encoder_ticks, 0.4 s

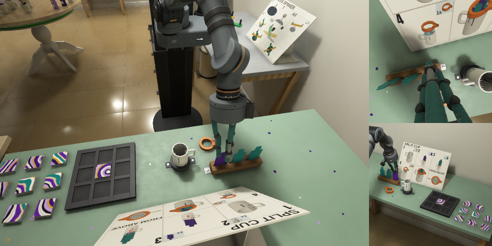R joints 18 -30 50 81 -18 33 -18, 750 49 919, 37 0 -93, 47 -86 18, 24. Torso joints 787. Camera 1018 -137 1427, -63 12 -76, 19 98 0
2252,1701,2622,2965,1845,2418,1839,24,787

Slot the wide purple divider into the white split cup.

2249,1704,2594,2963,1845,2453,1818,18,787
